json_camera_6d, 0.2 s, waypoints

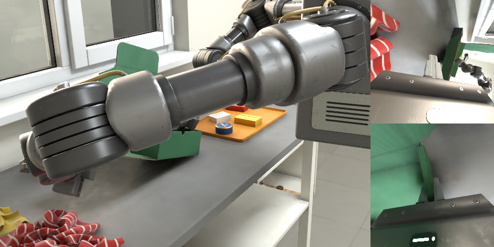R -49 61 1387, -47 85 23, 45 1 89, 9. L -226 113 1008, 7 22 97, 23 -95 20, 0. Base. Camera 547, -4 -94 -34
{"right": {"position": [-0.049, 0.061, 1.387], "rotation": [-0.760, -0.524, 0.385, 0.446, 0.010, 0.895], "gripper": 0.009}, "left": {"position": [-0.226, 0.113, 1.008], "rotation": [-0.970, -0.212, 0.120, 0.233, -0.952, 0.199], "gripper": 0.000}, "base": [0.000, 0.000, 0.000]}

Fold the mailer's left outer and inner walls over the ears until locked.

{"right": {"position": [-0.049, 0.069, 1.392], "rotation": [-0.728, -0.557, 0.400, 0.431, 0.081, 0.899], "gripper": 0.000}, "left": {"position": [-0.209, 0.100, 1.041], "rotation": [-0.970, -0.211, 0.121, 0.232, -0.952, 0.199], "gripper": 0.000}, "base": [0.000, 0.000, 0.000]}
